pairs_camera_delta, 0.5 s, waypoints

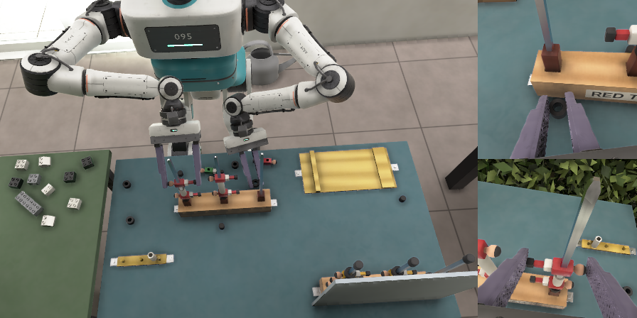R -158 64 1033, 7 96 29, -100 7 1, 82. L 54 75 1199, 23 93 30, -96 27 -10, 23. Base. Camera 1835, -4 -47 -88

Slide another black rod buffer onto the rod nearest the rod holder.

R: position x=+1 y=+11 z=+21 rotation rx=+0.1 ry=+0.0 rz=+0.0 grip=+10 | L: position x=+58 y=-16 z=-103 rotation rx=+1.0 ry=+7.8 rz=+14.6 grip=-23 | base forward=+0 left=+0 turn_left=+0.0
